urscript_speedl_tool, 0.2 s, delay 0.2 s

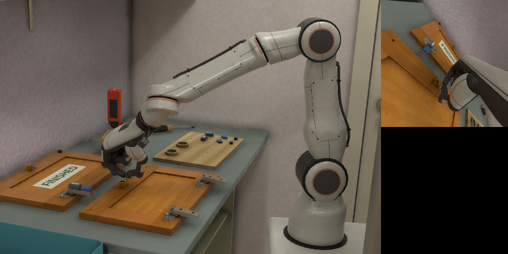R -164 550 1456, 11 94 32, -94 0 33, 0, tips 24 54 154, 27 77 157, 9 62 97, -14 58 87, -30 57 78. Camera 1391, 1 26 96, 100 -3 0

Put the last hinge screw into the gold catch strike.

speedl(in_tool([0.012, 0.002, 0.006, 0.00, 0.00, 0.00]), a=5)
rq_move(255)
set_thumb([0.000, 0.000, 0.000])
set_index([0.000, 0.000, 0.000])
set_middle([0.000, 0.000, 0.000])
set_ring([0.000, 0.000, 0.000])
set_little([0.000, 0.000, 0.000])
